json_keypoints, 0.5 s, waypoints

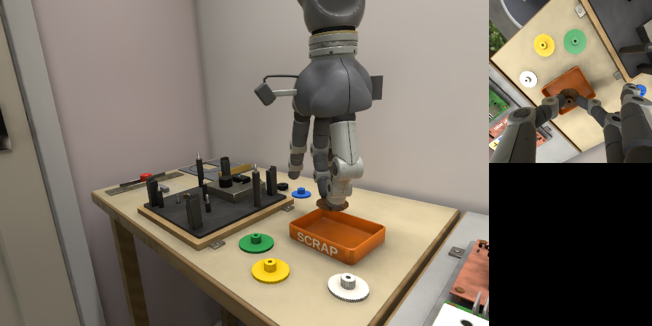R 523 -255 882, -1 1 -100, 79 61 0, 18, tips 0 -21 176, 30 102 174, 0 20 179, -30 97 176. Camera 138 -383 1028, 79 56 -25, 57 -82 -7
{"arm": {"points": [524.0, -256.2, 1001.7, 508.4, -266.7, 881.7, 538.5, -243.3, 881.8], "thumb": [0.0, -21.1, 176.1], "index": [30.3, 101.6, 174.2], "middle": [0.0, 20.3, 178.8], "ring": [-30.3, 97.4, 175.7]}}

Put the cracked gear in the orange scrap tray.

{"arm": {"points": [524.6, -264.2, 981.7, 515.2, -270.7, 861.7, 533.7, -256.4, 861.8], "thumb": [0.0, -10.1, 172.3], "index": [30.3, 107.9, 170.6], "middle": [0.0, 1.6, 171.7], "ring": [-30.3, 97.0, 175.9]}}
